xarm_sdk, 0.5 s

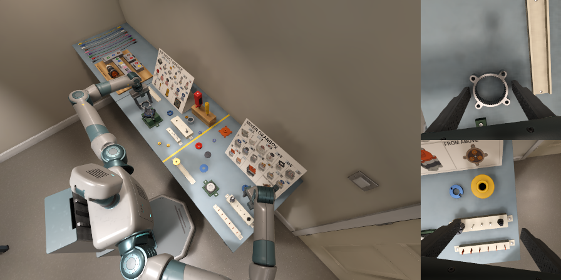R 602 -239 153, 0 0 -100, 0 -100 0, 128. L 289 781 17, 0 0 -100, 97 26 0, 88. Base. Camera 345 -317 1173, 20 45 -87, 91 -42 -1
right.set_servo_cartesian([602.4, -238.9, 152.6, 179.9, 0.1, -0.1])
right.set_gripper_position(850)
left.set_servo_cartesian([289.0, 780.7, 16.6, 180.0, 0.1, 105.2])
left.set_gripper_position(584)
base.move(0.0, 0.0, 0.0)

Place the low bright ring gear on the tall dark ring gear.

right.set_servo_cartesian([602.4, -238.9, 152.6, 180.0, 0.1, -0.1])
left.set_servo_cartesian([288.6, 781.1, 16.8, 180.2, 0.1, 105.2])
left.set_gripper_position(407)
